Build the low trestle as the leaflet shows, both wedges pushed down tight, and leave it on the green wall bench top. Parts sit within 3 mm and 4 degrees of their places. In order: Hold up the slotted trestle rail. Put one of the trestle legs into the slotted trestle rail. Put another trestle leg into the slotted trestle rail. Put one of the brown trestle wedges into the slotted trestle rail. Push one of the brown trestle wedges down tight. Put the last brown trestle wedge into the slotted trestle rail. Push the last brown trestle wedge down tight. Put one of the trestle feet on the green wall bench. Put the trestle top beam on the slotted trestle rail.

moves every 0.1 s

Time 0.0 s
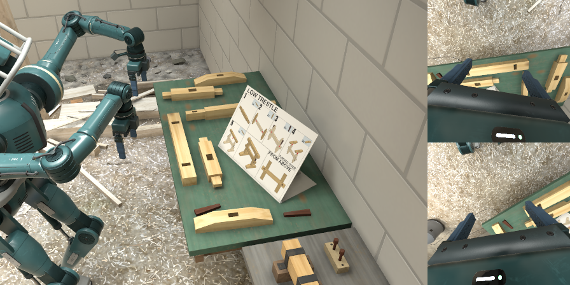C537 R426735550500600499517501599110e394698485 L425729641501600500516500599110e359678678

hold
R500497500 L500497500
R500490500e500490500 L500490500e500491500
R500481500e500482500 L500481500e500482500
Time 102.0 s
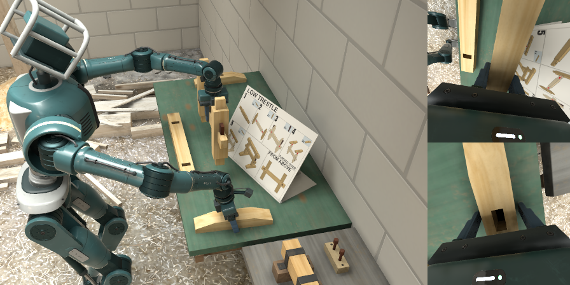C537 R517803526525597504515500401076e459709480 L498751617500600500598500522036e429702645

R500501498500500500460
R499501499500501500460
R499501500500501500460
R499501500499500500490
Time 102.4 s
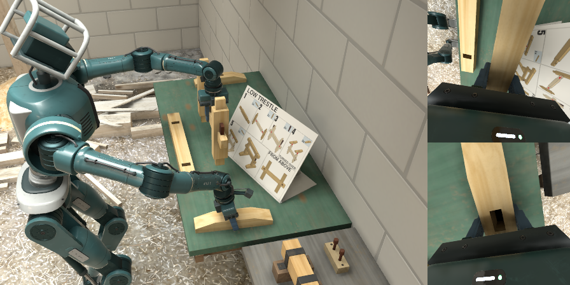C537 R517803526525597504515500401055e459709479 L498752617500600500598500522036e430702645

R499501500500500500490
R499501500500500500490
hold
hold
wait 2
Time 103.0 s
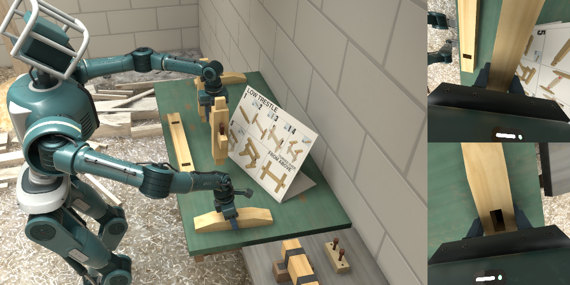C537 R517803526525597504515500401055e459709479 L498751617500600500598500522036e430702645

R499486500 L493496505501499500500
R498470500e500480493 L486496512501498500500
R496453503 L477496520501497500500
R489447506 L471495523501497500500
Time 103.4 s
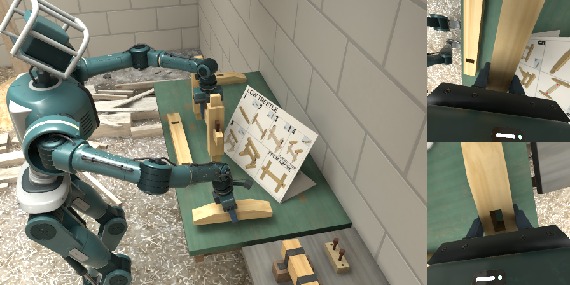C537 R516790526525597504515500401055e459702476 L492751622501600500597499525036e426701653

R477449511500499500500 L468496526501497501500
R466453516500498500500 L467495527500496501500
R457458521500498500500e494473491 L466496528500496501500
R453460523500498500500e494473494 L466495528501496500500
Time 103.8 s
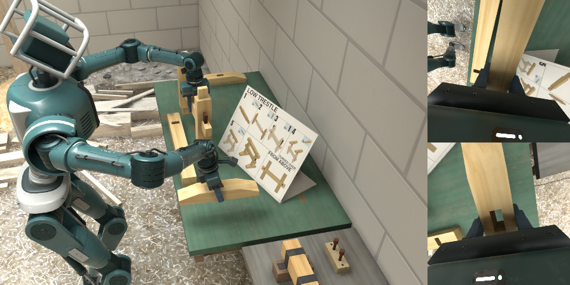C537 R501772534525597505517500401055e456690470 L479751634500600500595500530036e414703667

R451462524500498500500e495475498 L466495528501496501500
R451462523500497500500e496477502 L466495527501496501500
R451462524e497477506 L467496527501496501500
R451463524500498500500e498477510 L469496525501496500500
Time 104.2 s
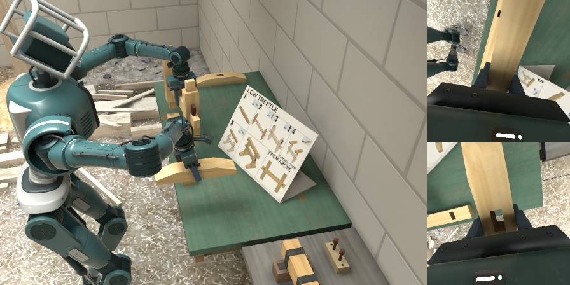C537 R482757543526597505520500402055e454681471 L465750645500600500593500536036e401703678

R454465523500498500500e499479514 L474496522501497501500
R459468520500498500500e498478514 L478495518501498501500
R468475515500498501500 L484496513
R478483511 L489496509501499500500
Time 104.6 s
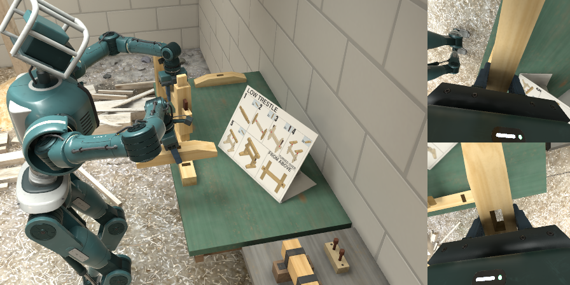C537 R466745551525597506523500403055e454672476 L457749652500600500592500538036e390703684

R488491506 L494497504
hold
hold
hold
hold
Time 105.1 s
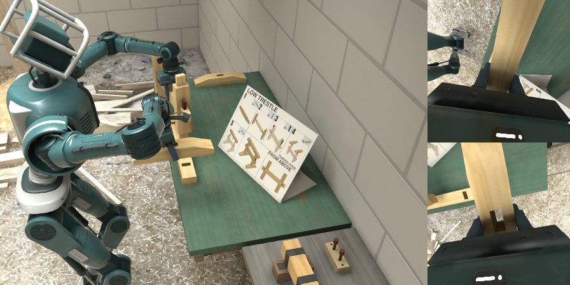C537 R465744552525597506523500403055e454671477 L456749653500600500592500539036e389703685

B501502500
B502505500
B503509500
L500497501 B504512500
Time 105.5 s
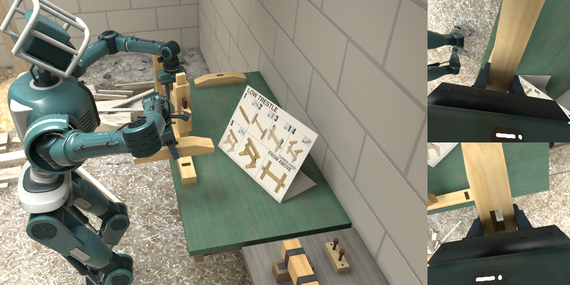C537 R465744555525597506523500403055e454671479 L456749655500600500592500539036e389703686

B505514500
B506517500
B507519500
B507522500
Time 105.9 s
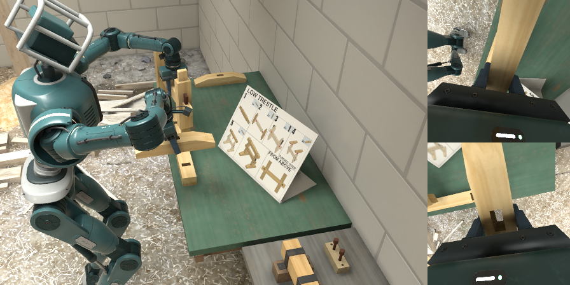C537 R466744562525597506523500403055e455671486 L457749663500600500592500539036e390703694

B508524500
B509527499
B510529499
B511531500
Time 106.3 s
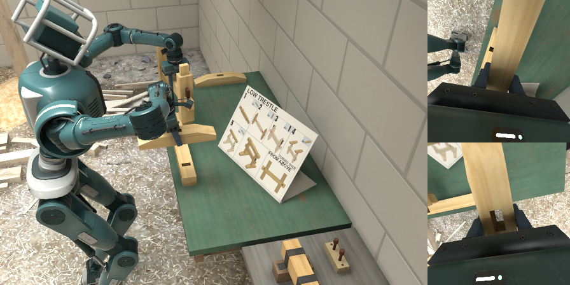C537 R467744574525597506523500403055e456671497 L459749675500600500592500539036e391703705

B511533500
B512535500
B512536499
B513537499
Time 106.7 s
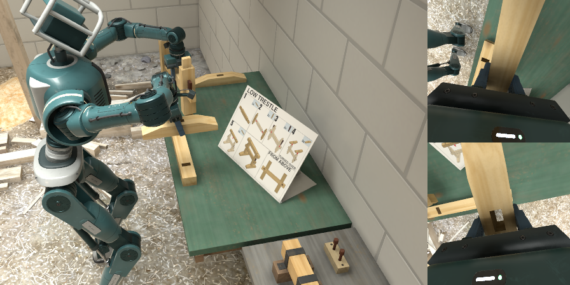C537 R468744590525597506523500403055e457671512 L460749690500600500592500539036e393703720

B513538499
B514540500
B514541500
B514541500
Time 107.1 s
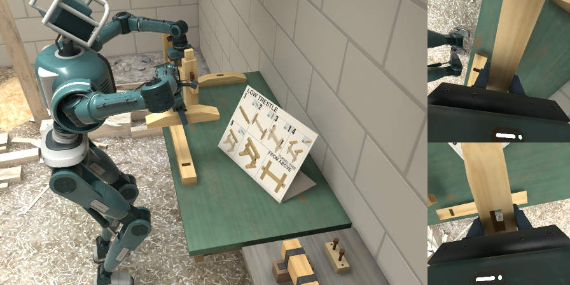C537 R470744607525597506523500403055e459671530 L462749708500600500592500538036e394703737

B514541499
B514542499
B514542499
B514542500
